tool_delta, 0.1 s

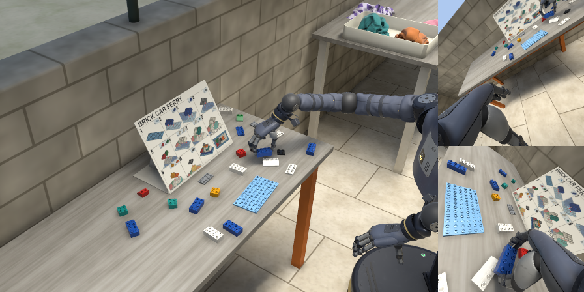R 181 1112 1567, 0 100 1, -97 0 -25, 57, tips 15 11 125, 24 83 125, 6 83 125, -10 40 58, -21 39 53. L 449 1013 922, 0 100 0, 91 0 -42, 96, tips 15 12 123, 21 -106 124, 4 -106 125, -13 -107 122, -28 -104 102. Base. Camera 1177, 0 57 82, 100 0 0

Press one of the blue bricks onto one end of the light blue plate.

R544514498500500533485t503540489i498479497m499477495r500501499l500501499 L500500500 B500500500
